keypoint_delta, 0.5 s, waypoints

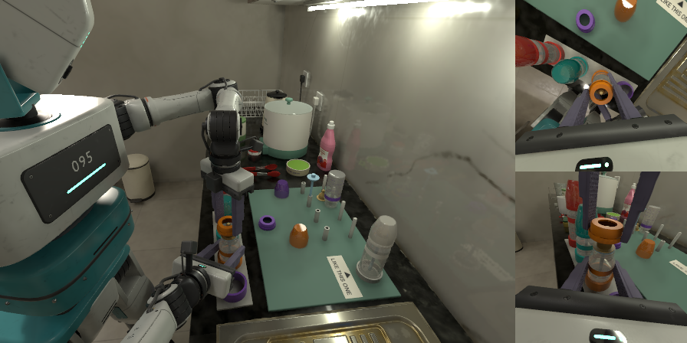R -60 531 490, 32 37 87, 94 1 -34, 54. L -62 445 490, 0 100 1, 73 1 -68, 55. Base. Camera 589, 1 51 86, 100 -3 0

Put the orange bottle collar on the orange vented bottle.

R501500500508502497490502504 L501515501495500504507500494 B500500500
